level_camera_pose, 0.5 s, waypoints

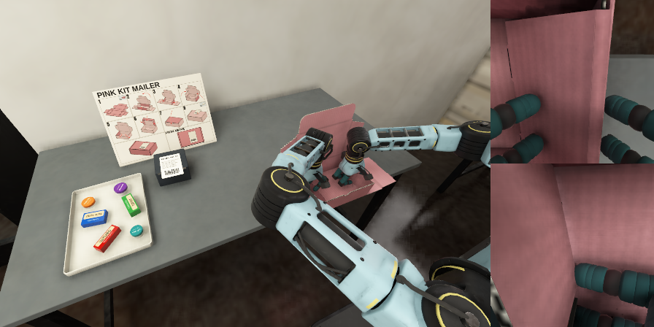R 404 708 615, 16 99 6, -91 17 -39, 0, tips 19 -5 107, 19 8 106, -19 5 105, -19 -8 107. L 207 655 527, 0 100 0, -92 0 -39, 45, tips 19 30 114, 19 -31 115, -19 -31 115, -19 30 114. Base. Camera 701, 0 70 71, 100 0 0
R601677404516599506409517461000t500500500i500500500m500500500r500500500 L552664382500600500408500461045t500500500i500500500m500500500r500500500 B500500500

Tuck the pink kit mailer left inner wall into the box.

R601677404516598507409517461000t500510493i500485489m500488490r500515488 L551668382500600500408500461040t500492496i500498502m500498502r500494495
